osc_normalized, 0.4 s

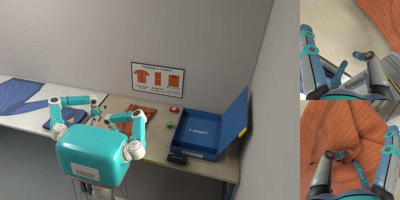R 382 17 29, 1 -30 -95, 1 95 -30, 25, tips 0 -20 123, 94 0 110, 0 19 123, -95 0 110. L 462 244 122, 0 1 -100, -1 -100 -1, 22, tips 0 18 123, 96 0 109, 0 -17 123, -96 0 108. Base. Camera -917 -684 1456, 78 25 -58, 30 -95 -1

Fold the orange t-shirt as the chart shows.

[0.002, 0.023, -0.003, 0.028, 0.002, 0.000, 0.63, 0.000, 0.010, -0.001, 0.017, 0.000, -0.012, 0.000, -0.010, -0.001, 0.000, 0.000, 0.000, 0.000, 0.000, 0.000, 0.000, 0.000, 0.000, 0.66, 0.000, 0.000, 0.000, 0.000, 0.000, 0.000, 0.000, 0.000, 0.000, 0.000, 0.000, 0.000, 0.000, 0.000, 0.000]
